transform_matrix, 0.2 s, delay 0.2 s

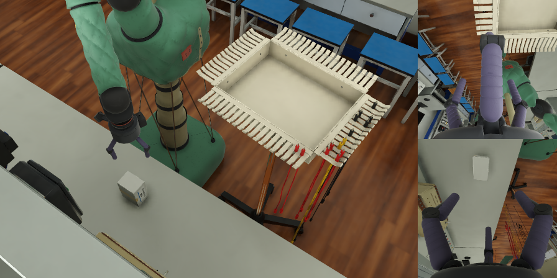R 343 -553 314, 0 1 -100, -62 78 1, 102. L 484 95 623, 0 0 -100, 32 -95 0, 102. Camera 911 -945 1312, -32 46 -82, 82 57 0
right matrix: -0.784 -0.620 0.000 0.343 -0.620 0.784 0.007 -0.553 -0.005 0.005 -1.000 0.314; gripper: 0.102
left matrix: 0.949 0.315 0.003 0.484 0.315 -0.949 -0.003 0.095 0.002 0.004 -1.000 0.623; gripper: 0.102

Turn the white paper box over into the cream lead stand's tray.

right matrix: -0.536 -0.844 0.002 0.317 -0.844 0.536 -0.002 -0.599 0.001 -0.003 -1.000 0.196
left matrix: 0.943 0.332 0.002 0.484 0.332 -0.943 -0.002 0.105 0.001 0.002 -1.000 0.624
